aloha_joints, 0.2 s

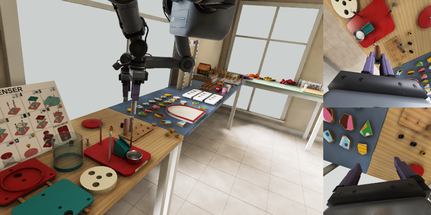R joints -28 3 4 121 11 -97 2, 254 -307 166, -7 -5 -100, 26 96 -7, 94. L joints 86 19 -118 127 -68 -21 17, 267 88 269, 0 0 -100, 4 -100 0, 20. Torso joints 786. Base. Camera 409 929 550, -29 -89 -35, -96 26 12
[1.494, 0.339, -2.056, 2.216, -1.193, -0.359, 0.292, 0.21, -0.490, 0.050, 0.075, 2.107, 0.186, -1.691, 0.036, 1.00, 0.786, 0.000, 0.000, 0.000]

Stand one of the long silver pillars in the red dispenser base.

[1.489, 0.390, -2.079, 2.217, -1.170, -0.378, 0.201, 0.10, -0.490, 0.053, 0.075, 2.107, 0.186, -1.692, 0.037, 1.00, 0.786, 0.000, 0.000, 0.000]
